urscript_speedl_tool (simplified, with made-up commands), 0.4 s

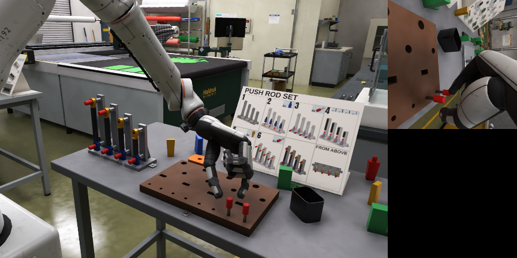R 101 392 654, 1 76 -65, 100 0 2, 18, tips 22 38 177, 21 94 178, 9 62 105, -14 57 94, -30 56 85. Base. Camera 462, 1 33 94, 100 -2 0

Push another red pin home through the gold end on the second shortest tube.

speedl(in_tool([0.035, 0.000, 0.041, -0.01, 0.00, -0.02]), a=5)
rq_move(247)
set_thumb([0.001, 0.018, 0.000])
set_index([0.002, -0.018, 0.000])
set_middle([0.000, 0.000, 0.000])
set_ring([0.000, 0.000, 0.000])
set_little([0.000, 0.000, 0.000])
set_base([0.000, 0.000, 0.000])
